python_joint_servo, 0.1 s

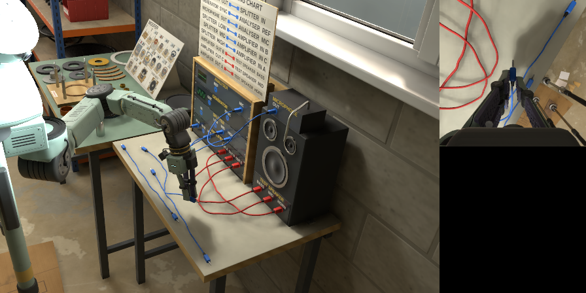R joints -52 92 77 128 -97 -86 -14, 611 -130 80, 10 -21 -97, -89 -45 0, 11. Torso joints 618. Base. Camera 69 -1115 954, 47 71 -52, 86 -51 7
arm.servo_j([-0.899, 1.609, 1.344, 2.238, -1.687, -1.497, -0.251])
arm.gripper.move(0.011)
torso.move(0.618)
base.move(0.000, 0.000, 0.000)

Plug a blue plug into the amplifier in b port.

arm.servo_j([-1.046, 1.600, 1.306, 2.265, -1.707, -1.536, -0.273])
arm.gripper.move(0.000)
